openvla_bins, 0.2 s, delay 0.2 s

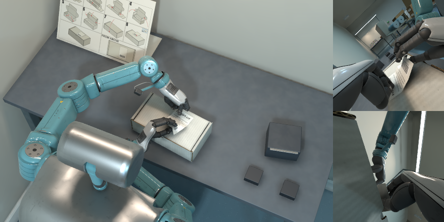R 20 55 1767, 92 -18 36, 11 -75 -66, 12, tips 16 34 124, 21 61 125, 4 60 126. L 49 5 1826, 19 61 77, -83 -33 46, 0, tips 21 -44 80, 17 -48 125, 6 -44 74. Base. Camera 2454, -1 -52 -85

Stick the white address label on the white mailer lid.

128 128 128 128 128 128 32 128 128 128 128 128 128 128 128 128 128 130 131 128 128 128 0 128 128 128 128 128 128 128 128 128 128 128 128
